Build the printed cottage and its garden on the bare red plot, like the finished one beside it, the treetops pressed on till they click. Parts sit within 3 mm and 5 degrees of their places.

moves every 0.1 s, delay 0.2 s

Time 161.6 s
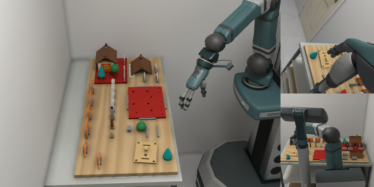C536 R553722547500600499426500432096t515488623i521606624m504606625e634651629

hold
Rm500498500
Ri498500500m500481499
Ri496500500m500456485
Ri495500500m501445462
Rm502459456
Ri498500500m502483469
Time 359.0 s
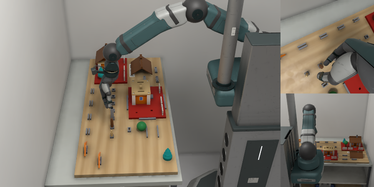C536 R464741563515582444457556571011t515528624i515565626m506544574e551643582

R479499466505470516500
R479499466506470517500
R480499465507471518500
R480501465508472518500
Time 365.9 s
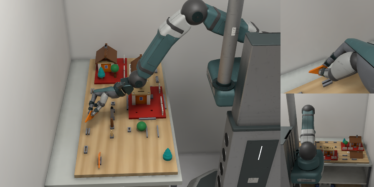C536 R450744561452564440422499562000t516537624i517553626m506544569e551643582

R518500563501510500500
R519500564501511500500
R519500564501511500500
R519500565501511501500
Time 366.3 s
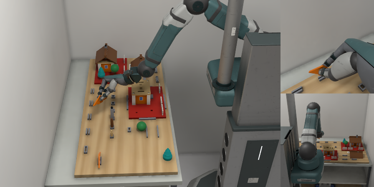C536 R457744586444565448431498572000t516537624i517553626m506544569e554638593

R518500565501511501500
R519500564501511500500
R519500564501512500500
R519500565501512500500
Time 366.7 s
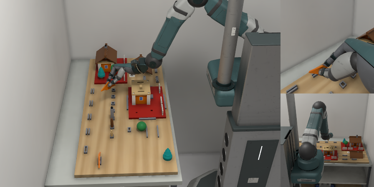C536 R464744612436565458443496582000t516537624i517553626m506544569e557636604

R519500565501512500500
R518500561501511500500
R512500540501507500500
hold
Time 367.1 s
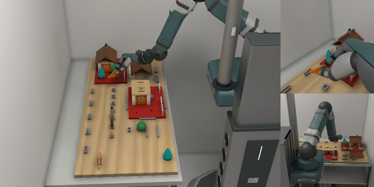C536 R472744638430565470457496590000t516537624i517553626m506544569e560635615

R501500503
hold
hold
hold
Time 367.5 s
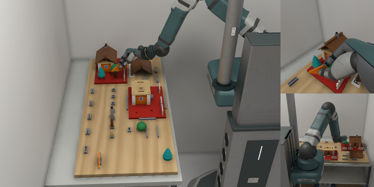C536 R474744648429565475462495593000t516537624i517553626m506544569e562635619

hold
R501499500
hold
hold
R500500500
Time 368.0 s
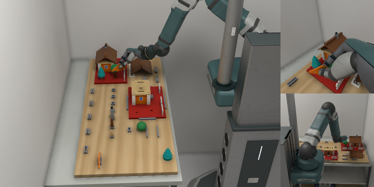C536 R475744648429565475463495593000t516537624i517553626m506544569e562635619

hold
R500499500501499498500
R499498500501498494500
R499498501501497493500
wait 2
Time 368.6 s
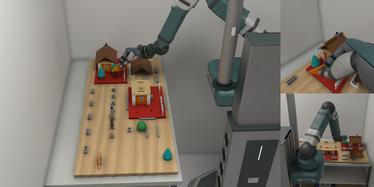C536 R475744648431568475461495592000t516537624i517553626m506544569e562634619

R501500500500500499500
hold
R500499500500500500500
B498500500
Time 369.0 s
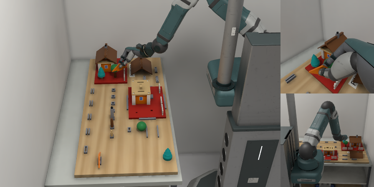C536 R475743649435571474460496591000t516537624i517553626m506544569e563633619

B492500500
B483500500
B474500500
B465500501
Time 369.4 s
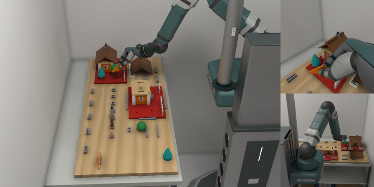C536 R475743647435571474460496591000t516537624i517553626m506544569e563633618

B457500501
B450500500
B443500500
B437500501
